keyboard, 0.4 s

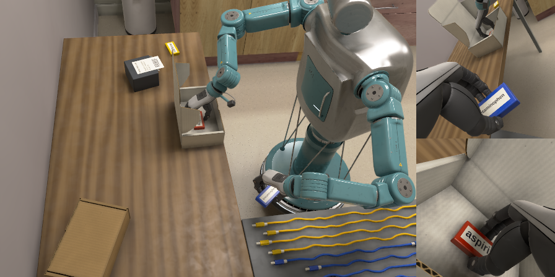R 26 1140 990, 0 100 0, -99 0 -17, 42, tips 15 16 124, 21 73 125, 4 73 125. L 251 1047 613, -6 100 2, 73 6 -68, 37, tips 15 -19 124, 21 -71 125, 4 -71 126. Base. Camera 1940, 5 79 62, 100 -6 0

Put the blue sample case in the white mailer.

R> d8 r58 w3 z38 thumb 0 -18 0 index 0 22 0 middle 0 21 0 L> a62 r10 w87 i2 q20 j3 x15
